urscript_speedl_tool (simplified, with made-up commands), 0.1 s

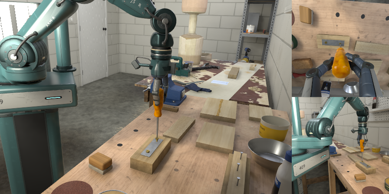R 47 234 653, 1 100 0, 32 0 95, 19, tips 0 -18 121, 10 17 122, -10 15 122. Camera 417, 1 33 94, 100 -3 0

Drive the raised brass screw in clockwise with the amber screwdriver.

speedl(in_tool([0.000, -0.005, 0.001, 0.01, -0.03, 2.00]), a=5)
rq_move(244)
set_thumb([0.000, 0.000, 0.000])
set_index([0.000, 0.000, 0.000])
set_middle([0.000, 0.000, 0.000])
